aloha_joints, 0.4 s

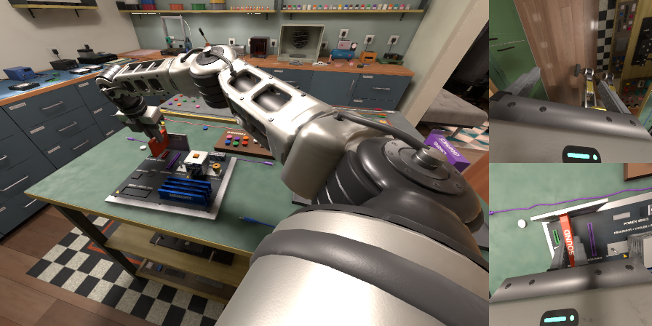R joints 100 24 -116 44 -86 80 85, 631 -324 113, 12 -28 -95, -91 -41 1, 13. L joints 135 68 -105 94 -71 115 -151, 381 384 317, 0 0 -100, 0 -100 0, 110. Torso joints 416. Base. Head -55 40. Camera 89 -70 439, 44 -63 -64, -82 -57 0
[2.358, 1.187, -1.837, 1.649, -1.233, 2.010, -2.641, 1.00, 1.740, 0.424, -2.030, 0.776, -1.497, 1.388, 1.485, 0.12, 0.416, 0.000, 0.000, 0.000, -0.959, 0.697]

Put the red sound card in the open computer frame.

[2.356, 1.183, -1.838, 1.645, -1.233, 2.008, -2.642, 1.00, 1.697, 0.420, -2.033, 0.765, -1.507, 1.348, 1.493, 0.00, 0.416, 0.000, 0.000, 0.000, -0.958, 0.697]
